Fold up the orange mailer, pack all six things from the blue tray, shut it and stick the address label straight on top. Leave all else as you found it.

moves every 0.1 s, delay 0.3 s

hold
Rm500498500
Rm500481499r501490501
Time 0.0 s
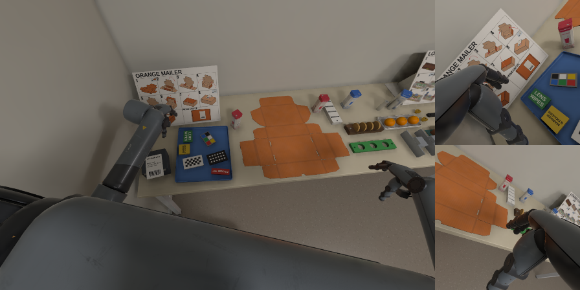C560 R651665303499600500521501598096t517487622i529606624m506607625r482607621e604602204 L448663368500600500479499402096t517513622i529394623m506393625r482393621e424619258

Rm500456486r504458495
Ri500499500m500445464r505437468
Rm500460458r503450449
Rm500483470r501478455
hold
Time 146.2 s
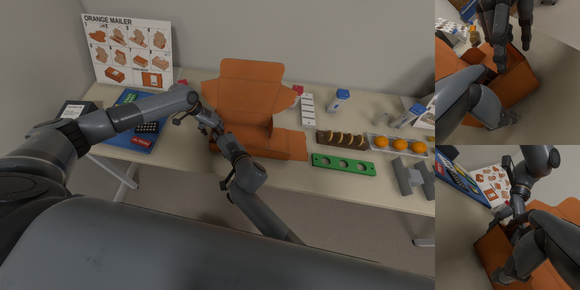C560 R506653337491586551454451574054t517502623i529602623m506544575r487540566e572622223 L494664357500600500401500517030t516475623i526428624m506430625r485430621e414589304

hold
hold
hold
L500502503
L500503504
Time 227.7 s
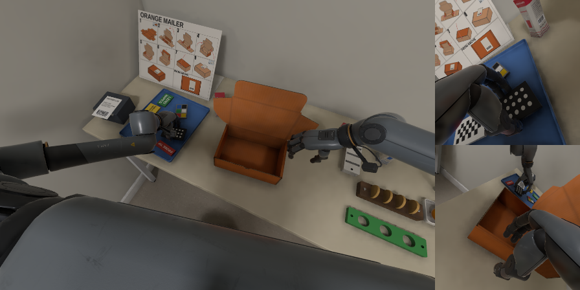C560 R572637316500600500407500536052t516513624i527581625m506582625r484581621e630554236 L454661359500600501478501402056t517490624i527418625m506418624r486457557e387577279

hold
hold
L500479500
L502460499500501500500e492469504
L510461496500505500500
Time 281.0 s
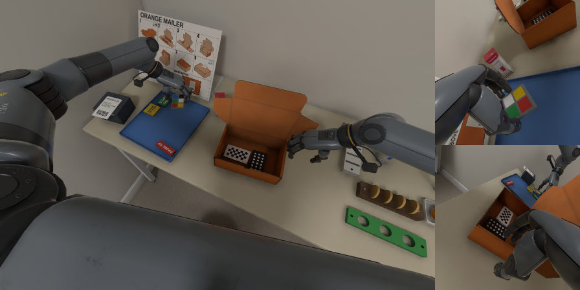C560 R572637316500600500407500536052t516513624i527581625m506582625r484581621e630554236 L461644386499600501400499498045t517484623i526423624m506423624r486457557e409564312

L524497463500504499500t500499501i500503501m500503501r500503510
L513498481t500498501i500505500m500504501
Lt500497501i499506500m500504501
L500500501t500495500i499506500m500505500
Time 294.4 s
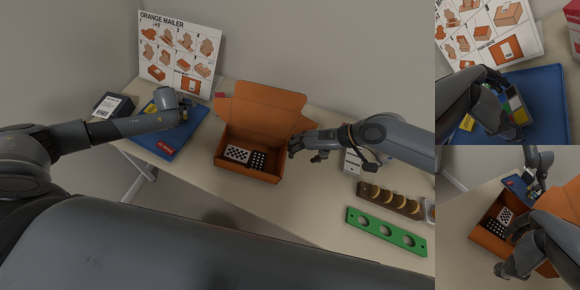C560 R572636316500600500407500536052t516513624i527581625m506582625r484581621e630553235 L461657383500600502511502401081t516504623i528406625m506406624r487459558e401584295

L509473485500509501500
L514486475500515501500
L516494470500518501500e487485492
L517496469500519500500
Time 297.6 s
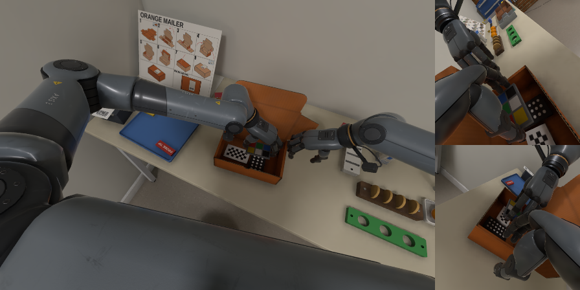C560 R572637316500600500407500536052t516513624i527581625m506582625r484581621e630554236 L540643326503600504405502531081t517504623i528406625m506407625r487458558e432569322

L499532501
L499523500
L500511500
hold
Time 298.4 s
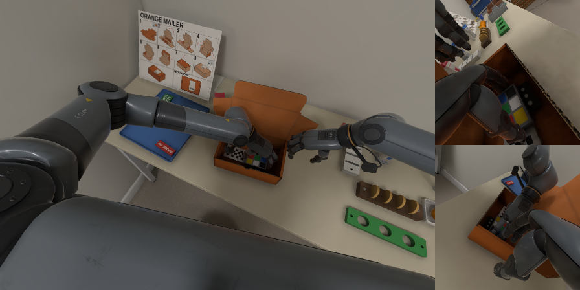C560 R572637316500600500407500536052t516513624i527581625m506582625r484581621e630554236 L541663326503600501405502532081t517504623i528406625m506407625r487458558e438578319

Li500499500m500499500
Lt500501500i500498500m500498500
Lt500501500i500497500m500497500
Lt500502500i500497500m500497500
Lt500504500i500497501m500493500r500501503
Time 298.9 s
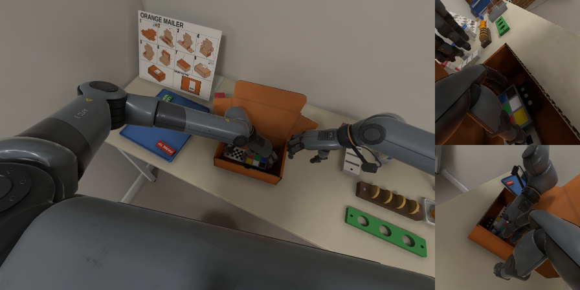C560 R572637316500600500407500536052t516513624i527581625m506582625r484581621e630554236 L541664326503600501405502532084t517506623i528406625m506406625r487458558e438578319

Lt500502500r500501505
Li500497500r500502506
Li500497499r500501505
hold
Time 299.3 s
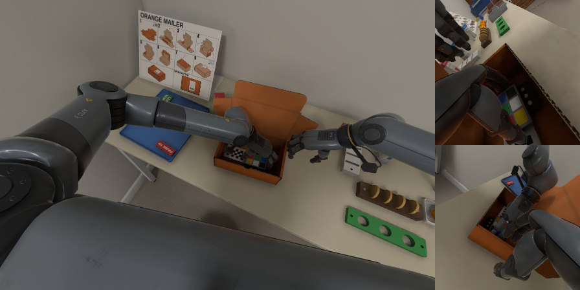C560 R572637316500600500407500536052t516513624i527581625m506581625r484581621e630554236 L541664326503600501405502532093t516509623i528401625m506400625r487458560e438578319

Lr500500502
Lm500500499
Lr500500501
L500488500
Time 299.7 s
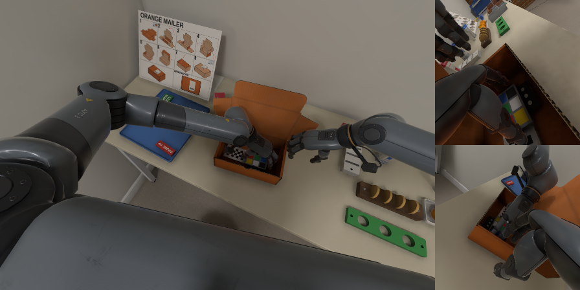C560 R572637316500600500407500536052t516513624i527581625m506581625r484581621e630554236 L541664326503600501405502532095t516509623i529398625m506398625r487460566e438578319

L500465500501500499500
L499450500503499499500
L497448499
L490461500501494500500
L479480503500487500500
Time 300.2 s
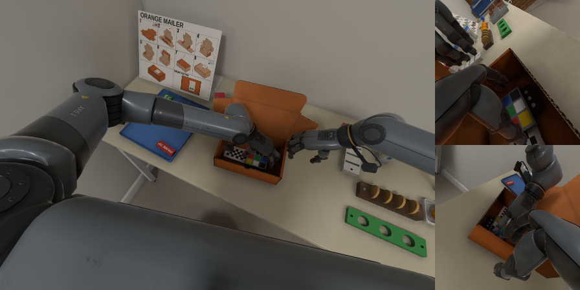C560 R572637316500600500407500536052t516513624i527581625m506582625r484581621e630554235 L541654326504600502405503532095t516509623i529398624m506398624r487460567e434573321

L470495504499482500500
L467498505499481500500
L467499505500481500500
L467499505500480500500e467503480
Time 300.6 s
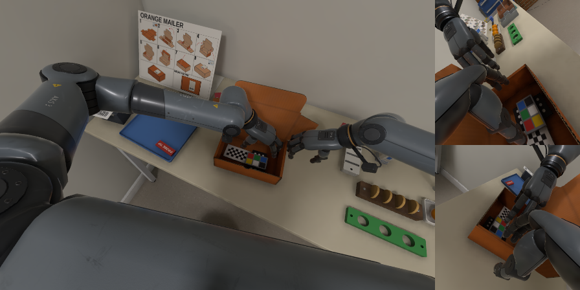C560 R572637316500600500407500536052t516513624i527581625m506581625r484581621e630554236 L534640327503600505402502519095t516509623i529398624m506398624r487460567e422569318

L469499505499480500500
L468499505499481500500
L468499505500481500500
L468499505500481500500
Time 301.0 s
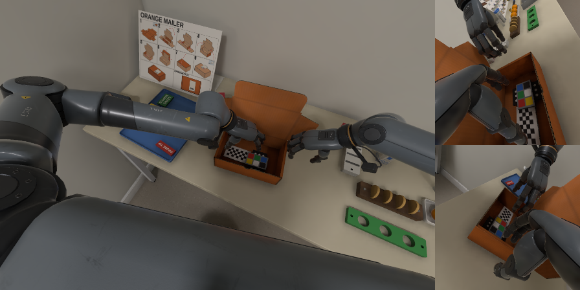C560 R572637316500600500407500536052t516513624i527581625m506582625r484581621e630554236 L520639329502600505401502489095t516509623i529398624m506398624r487460567e408570310

L468498505499480501500
L468498505499480501500
L468499506500481500500
L470500508500481500500
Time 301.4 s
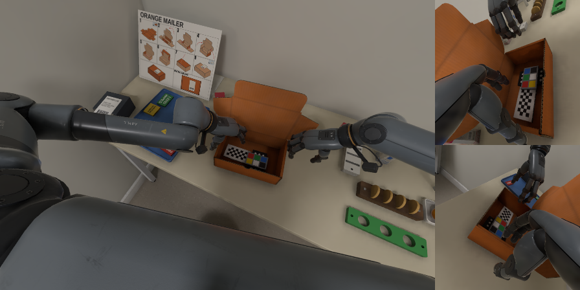C560 R572636316500600500407500536052t516513624i527581625m506582625r484581621e630553236 L507638331501600504408502461095t516509623i529398624m506398624r487460567e398570299

L472500511500480500500
L474501514500480500500
L476502518500481501500
L478503522500481500500
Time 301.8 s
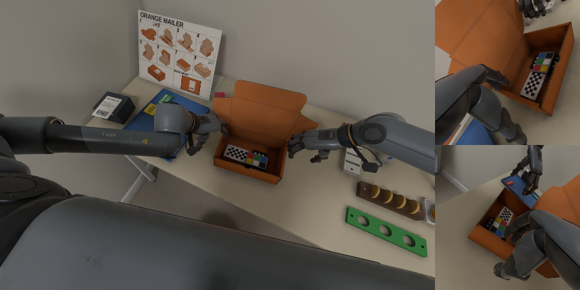C560 R572636316500600500407500536052t516513624i527581625m506582625r484581621e630553236 L493638334499600503423502436095t516509623i529398624m506398624r487460567e390569291

L480503525500481500500e500501499
L481503526500481500500e502502502
L482503526500481500500
L482504526500480500500
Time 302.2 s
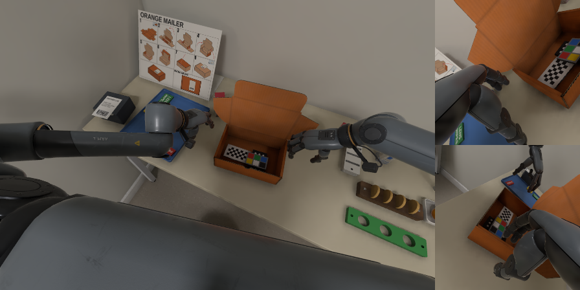C560 R572636316500600500407500536052t516513624i527581625m506582625r484581621e630553236 L483639342499600503445502417095t516509623i529398624m506398624r487460567e388569288

L482503527500480500500
L482503527500481500500
L481503527500481500500
L482503526500481499500
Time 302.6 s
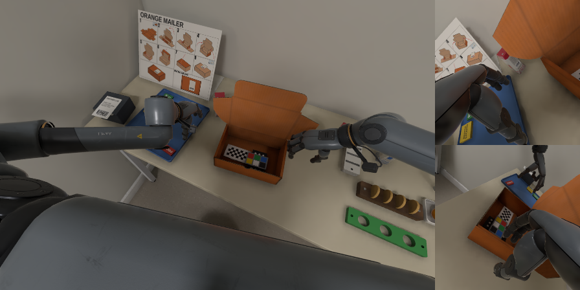C560 R572636316500600500407500536052t516513624i527581625m506582625r484581621e630553235 L475640353498600502471501404095t516509623i529398624m506398624r487460567e390572289

L482503527501480500500
L482503527501480500500e510507509
L482504526500481500500
L481504527500481500500
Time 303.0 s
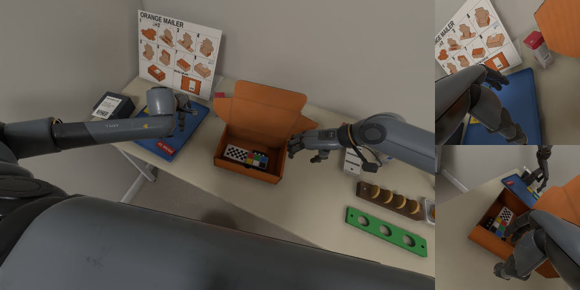C560 R572636316500600500407500536052t516513624i527581625m506582625r484581621e630553236 L467642365499600501500501400095t516509623i529398624m506398624r487460567e393576291

L481504527500481500500
L482503526500481500500
L482502526500480500500
L482503527501480500500
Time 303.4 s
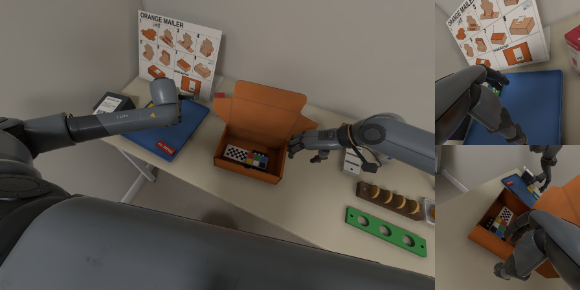C560 R572637316500600500407500536052t516513624i527581625m506582625r484581621e630554236 L459644377499600501529501404095t516509623i529398624m506398624r487460567e398579295

L482503527501481500500
L482504526500481500500
L481503526500481500500
L482503527500481500500e523500517
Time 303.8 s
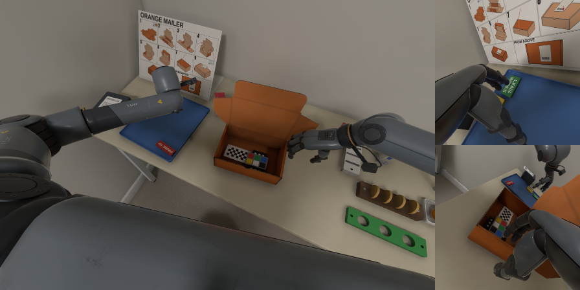C560 R572637316500600500407500536052t516513624i527581625m506582625r484581621e630554236 L451645388499600500555501417095t516509623i529398624m506398624r487460567e406583301

L482503527501481500500
L481502527501480500500
L484510523500483500500
L489523516500488500500
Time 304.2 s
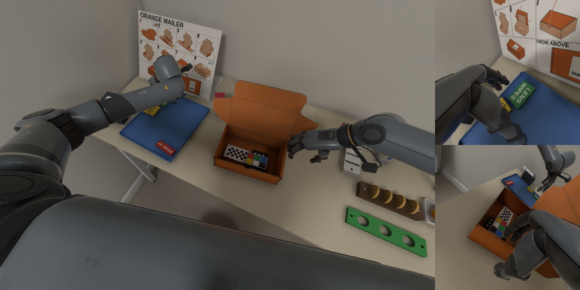C560 R572637316500600500407500536052t516513624i527581625m506582625r484581621e630554236 L443647400500600499577500436095t516509623i529398624m506398624r487460567e416584308

L494525508501494500500
L498514503501498500500
hold
hold
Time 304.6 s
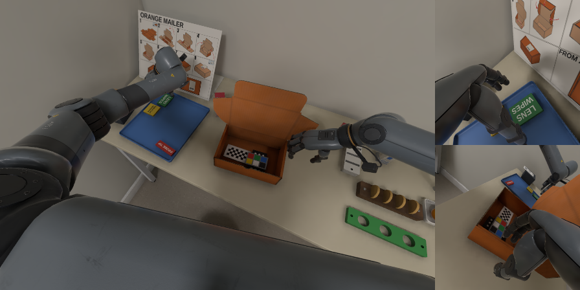C560 R572637316500600500407500536052t516513624i527581625m506582625r484581621e630554235 L437653408500600499589499454095t516509623i529398624m506398624r487460567e429585313

hold
L500505500t500493500i499507500m500506500
L500510501t500487500i499512500m500512500
L501513500500501500500t500488500i499512500m500513500
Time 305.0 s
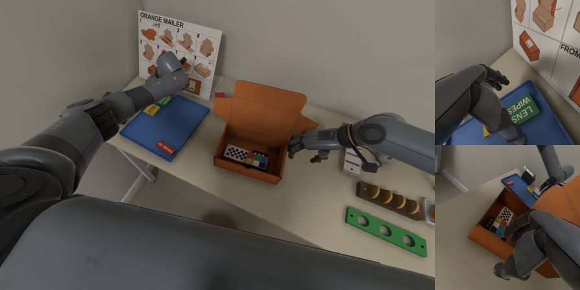C560 R572637316500600500407500536052t516513624i527581625m506582625r484581621e630554236 L437655408500600500589500455095t516509623i529398624m506398624r487460567e429585313

L501511500t500497500i500501500m500502500
L500510499t500492500i500504500m500505500r500500497
L500509500t500497500i500501500m500501500r500500501
L500509500500501500500t500493500i500504500m500504500r500500499
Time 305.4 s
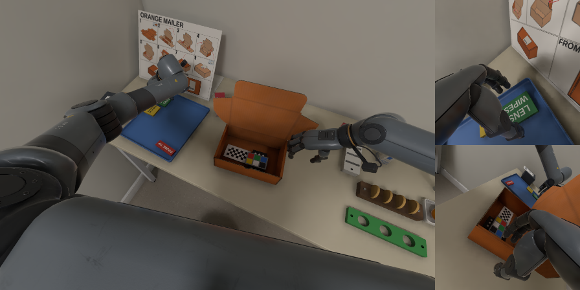C560 R572637316500600500407500536052t516513624i527581625m506582625r484581621e630554235 L437659408500600500589500454070t517496623i527410625m506410624r487460567e432587313

L500507500t500502500i500501500m500501500r500500501
L501507500t500502500
L500506500r500500501
L500505500
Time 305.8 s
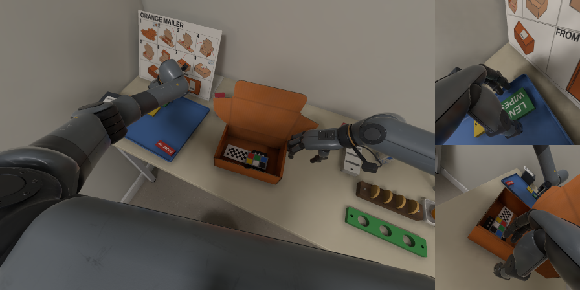C560 R572637316500600500407500536052t516513624i527581625m506582625r484581621e630554236 L437663408500600500588499453063t517491624i527412625m506412624r487460566e434588313

L500505500
hold
L500504500500500500500m500499501
hold
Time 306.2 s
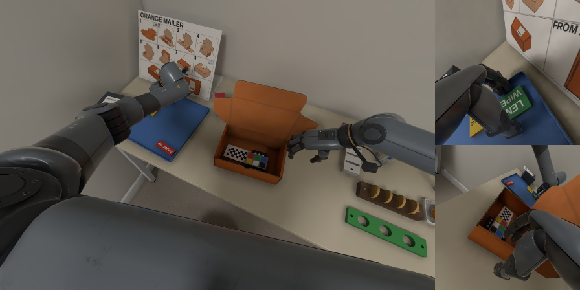C560 R572637316500600500407500536052t516513624i527581625m506582625r484581621e630554236 L437665409500600500588500453065t517494624i527412625m506413624r487460567e436588313

hold
Lt500497500i500503500m500503501
Lt500495500i500505500m500505500
hold
Lt500495500i500505500m500505500
Lt501495500i500505500m500505500
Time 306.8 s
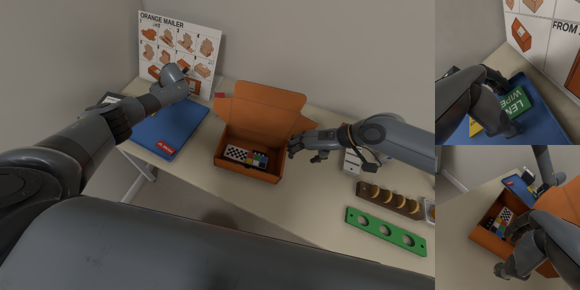C560 R572637316500600500407500536052t516513624i527581625m506581625r484581621e630554236 L437665409499600500588501453064t516494624i527414625m506413625r487460567e436588314

Lt501495500i500505500m500505500
Lt501495500i500505500m500505500
Lt501495500i500505500m500505500
Lt500495500i500505500m500505500
